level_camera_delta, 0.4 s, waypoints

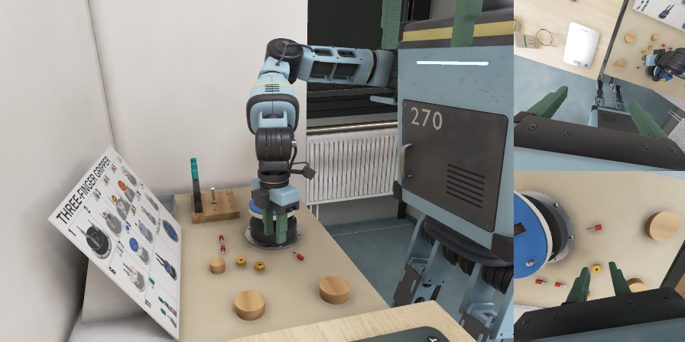R 26 384 665, -1 100 0, 57 0 -82, 35. L 207 -11 450, 0 100 0, -29 0 96, 110. Base. Camera 473, -1 33 94, 100 4 0

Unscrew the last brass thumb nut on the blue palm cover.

R558451568500564499500 L500500500500500499500 B500499500
